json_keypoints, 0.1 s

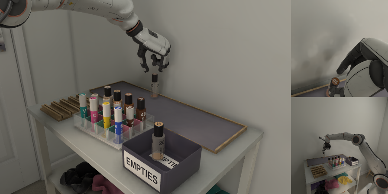R 863 132 940, 25 24 -94, 71 -70 1, 21, tips 21 37 177, 21 96 178, 9 61 106, -14 57 94, -30 56 85. Base. Camera 115 -455 1200, 71 60 -38, 65 -76 1
{"arm": {"points": [832.9, 103.4, 1052.2, 848.6, 146.6, 939.5, 877.7, 117.8, 939.9], "thumb": [21.4, 36.7, 176.7], "index": [21.3, 96.5, 178.1], "middle": [9.3, 61.5, 105.7], "ring": [-14.2, 57.2, 93.9], "little": [-30.0, 55.6, 84.6]}, "base": [0.0, 0.0, 0.000]}

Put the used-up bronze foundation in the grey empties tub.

{"arm": {"points": [836.9, 101.3, 1035.9, 852.9, 144.6, 923.3, 881.8, 115.8, 923.7], "thumb": [21.2, 36.6, 176.9], "index": [20.7, 96.6, 178.0], "middle": [9.2, 61.7, 106.0], "ring": [-13.8, 57.4, 93.6], "little": [-29.9, 55.5, 84.4]}, "base": [-0.1, 0.0, 0.000]}
